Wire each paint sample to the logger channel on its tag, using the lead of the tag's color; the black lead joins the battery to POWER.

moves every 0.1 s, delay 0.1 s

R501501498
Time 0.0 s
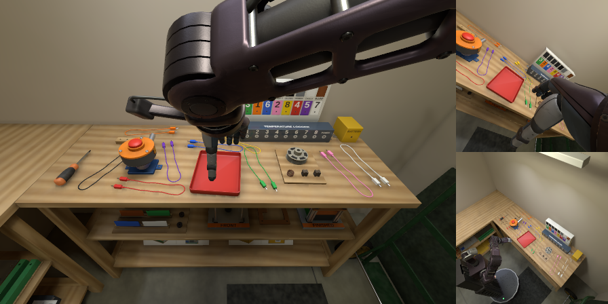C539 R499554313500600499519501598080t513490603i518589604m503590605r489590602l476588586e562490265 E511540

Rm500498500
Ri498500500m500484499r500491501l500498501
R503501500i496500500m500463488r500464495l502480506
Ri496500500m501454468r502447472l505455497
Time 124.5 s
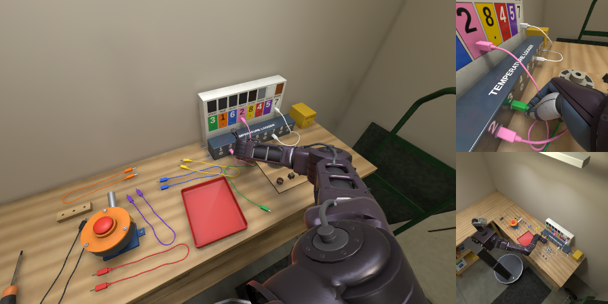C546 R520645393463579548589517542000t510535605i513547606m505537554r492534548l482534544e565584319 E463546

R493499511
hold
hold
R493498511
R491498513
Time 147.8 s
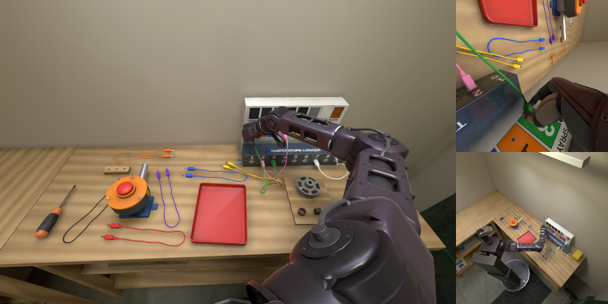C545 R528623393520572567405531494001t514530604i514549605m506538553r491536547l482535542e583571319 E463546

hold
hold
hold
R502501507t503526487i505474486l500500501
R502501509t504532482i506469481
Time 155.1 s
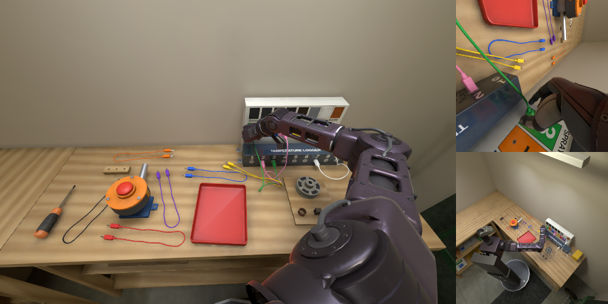C545 R528623392520572567405531494014t513521605i513558605m506536562r491534555l482533548e584570318 E463546

Rl500500501
R500498497
R498490490
R492487485500497501500
R483492483500493504500
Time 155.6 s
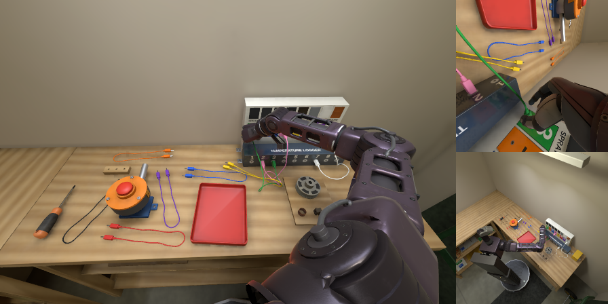C545 R528621390520572567405531494013t513521604i513557605m506536562r491534556l482533549e586568317 E463546

R478506486499487507500
R481524492498482509500
R486538496497480510500
R489544498496479510500
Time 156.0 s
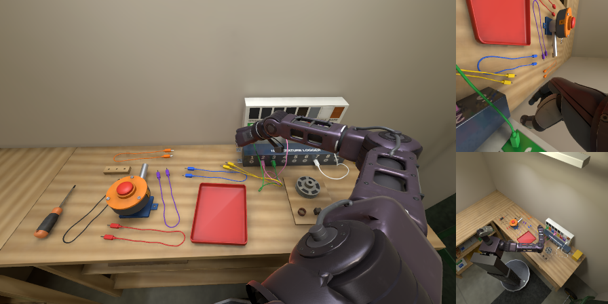C545 R519622384503573568405524479013t513521604i513557605m506536562r491534556l482533549e586569317 E463546

R487544498496478510500
R484541497496479510500
R481532495496482509500
R480518496497486507500
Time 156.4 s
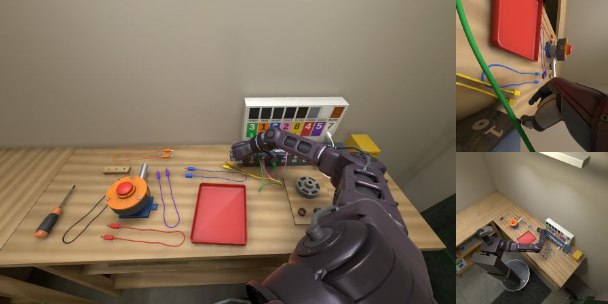C545 R511639381472575560414507450013t513521604i513557605m506536562r491534556l482533549e577585316 E463546

R485508498498491504500
R494504500
hold
hold
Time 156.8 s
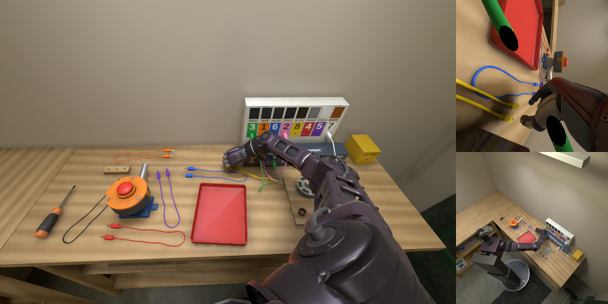C545 R504643378459574553421500438013t513521604i513557605m506536562r491534556l482533549e569591318 E463546

hold
hold
R499513503
R498524503
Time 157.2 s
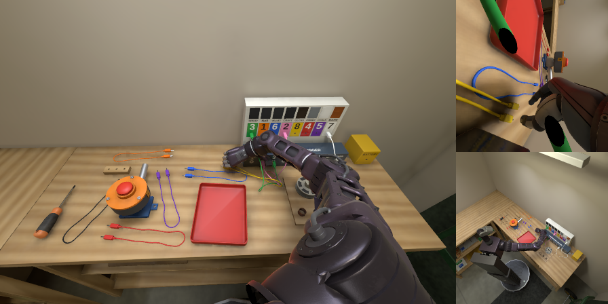C545 R504644378459574553421500439013t513521604i513557605m506536562r491534556l482533549e569591318 E463546

R498526503
R500521503
R502515503500500499500
Rt506500501
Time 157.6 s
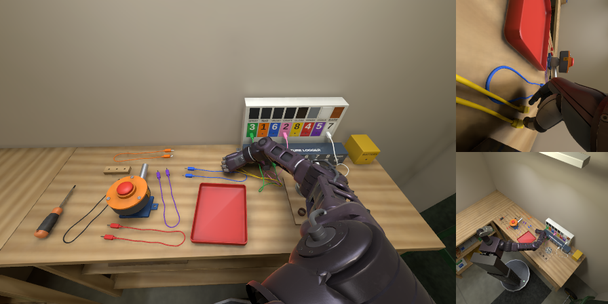C545 R503651379459574554421500439012t506522603i513557605m506536562r491534556l482533549e565595318 E463546

Rt510500501
Rt512500501
Rt514500501
Rt516500501
Rt515502501i500498500
Rt510504501i500496500
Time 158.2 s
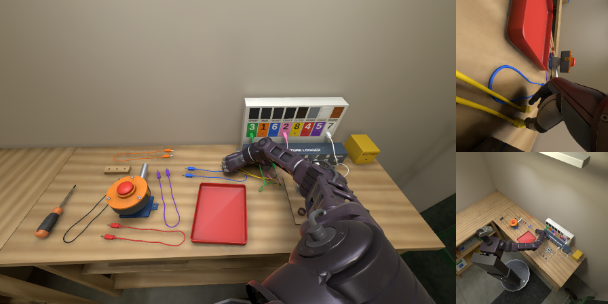C545 R503651379459573554421501439012t505522603i513557605m506536562r491534556l482533549e564595318 E463546

Rt508504501i500496500
R501509502t508505501i500495500
Rt508505501i500495500
Rt509506501i501495500
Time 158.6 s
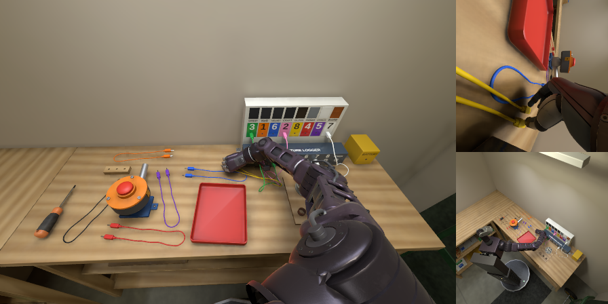C545 R503651379459573554421501439008t504523604i513552605m506536562r491534556l482533549e564595318 E463546

Rt509507501i501495500
Rt509507501i500495500
Rt509507501i500495500
Rt509508500i500495499
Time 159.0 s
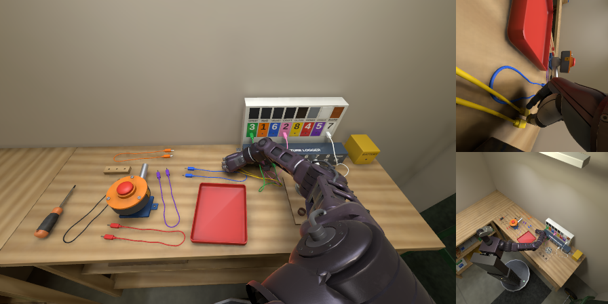C545 R503651379459574554421501439000t503528604i513546606m506536562r491534556l482533549e564595318 E463546

Rt508505499i500497499
Rt508509498i501493498m500500499r500500499
Rt509513496i502489496m500500497r500500497l501500498
Rt509515496i503487495
Ri502488495m500500497
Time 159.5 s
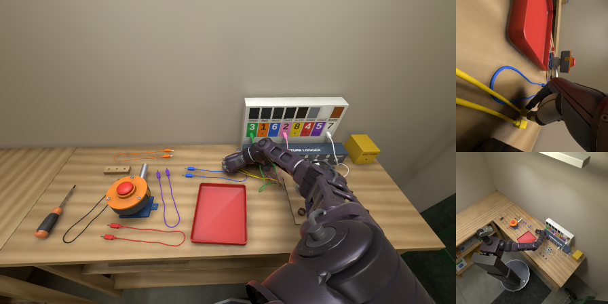C545 R503651379459574554421501439000t505532604i514543605m506536560r491534554l482533548e564595318 E463546

Rm500500497r500500498l501500498
Rr500500498
Rm500500497r500500498l500500498
hold
Ri502490496m500500497r500500498l500500498
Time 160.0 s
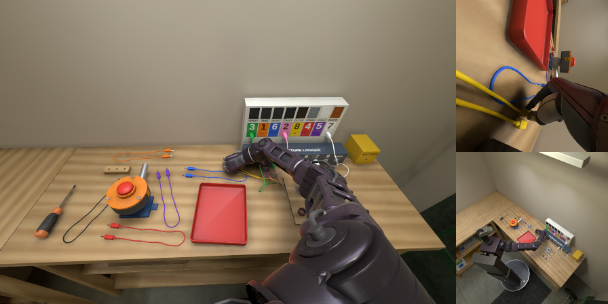C545 R503652379459574554421500439000t505532604i514543605m506536556r492534551l482533546e564595318 E463546

Rt506509498i501493498m500500499l500500499
R501505504t501502500i500498500m500500501r500500501l500500501
R501503504t500498500i500501500
Rt501496500i500504500r500500501
R501501504t502493500i499508500m500500501r500500501
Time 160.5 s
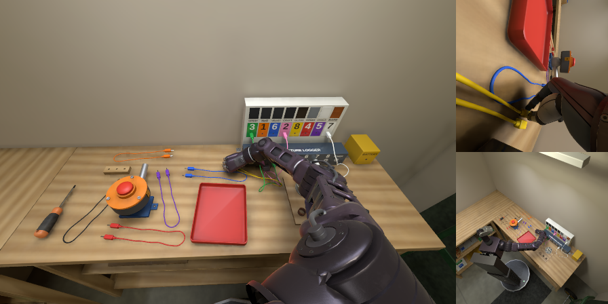C545 R503651379459574553421500439000t503532604i514543605m506536555r492533551l482533546e564595318 E463546

R502494503t506488500i498517499m500500504r500500502l500500501
R502487502t509487500i499514498m500500505l501499503
R502485502499499500500t506495501i499508500r500500502l501499503
R501487502t503500501r500500502
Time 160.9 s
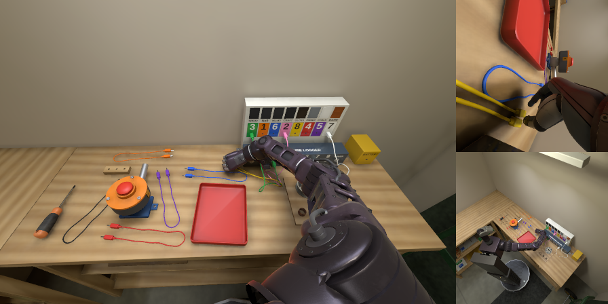C545 R503648378459574553421500439012t509521604i513555604m506536559r492533553l482533547e566593317 E463546

R501493503m500500502l500500501
Rt501502500i500499500r500500501l500500501
hold
hold
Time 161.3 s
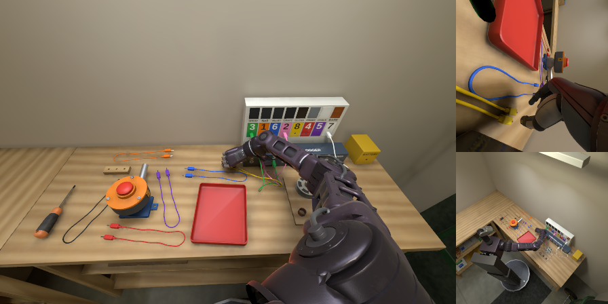C545 R503644378459575552421500438013t512521605i513558605m506536562r492533555l482532550e568591318 E463546

hold
R503502504497501497500
R503501506493502494500
R504501508490503492500e494486512
R504501509488504491500
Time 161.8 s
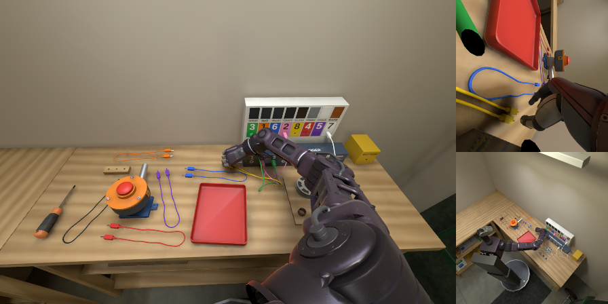C545 R504644379464580548420500440013t513521605i513557605m506536562r492533555l482532550e567590319 E463546

R504502509489504492500
R503503507492502494500
R503502506496501497500
hold
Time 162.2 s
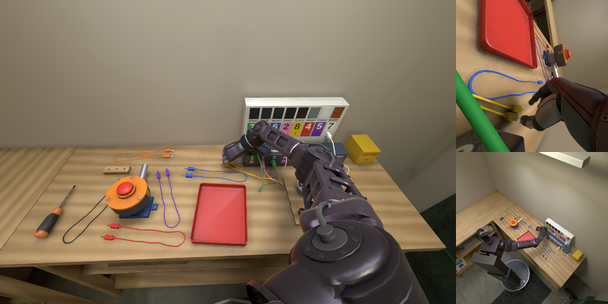C545 R505644380474589538418500443013t513521605i513557605m506536562r492533555l482532550e562587324 E463546

hold
hold
hold
R502492495
R502481486
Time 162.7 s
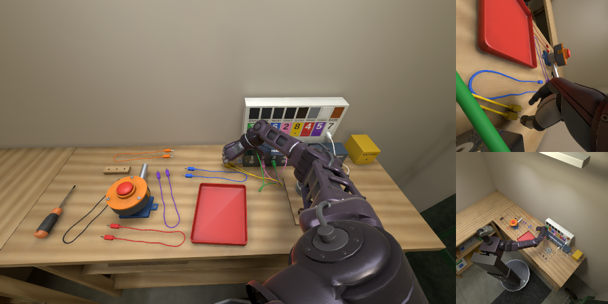C545 R505643380474589538418500443013t513521605i513557605m506536562r492533555l482532550e561587324 E463546

R503470478499500500500
R503465474
R503462472
R502463473
